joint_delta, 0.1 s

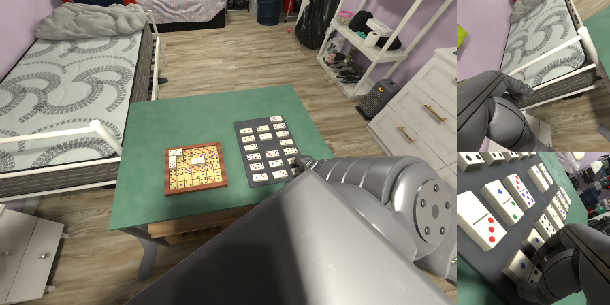R joints -54 33 22 114 8 -39 34, 225 -482 747, -7 -18 -98, 93 -37 0, 13, tips 12 22 104, 12 59 105, 5 36 55, -8 34 49, -18 33 45. L joints -55 89 74 125 79 -75 36, 433 364 1135, 0 0 -100, -100 0 0, 81, tips 13 10 103, 18 -89 104, 3 -90 105, -11 -90 102, -24 -88 86. Torso joints 761. Base. Head -35 57. Camera 108 -39 1418, 45 -31 -84, -57 -82 0

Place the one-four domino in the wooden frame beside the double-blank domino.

R499501501503502497500487t501511497i502490497m500500499r500501498l500501498 B500500500
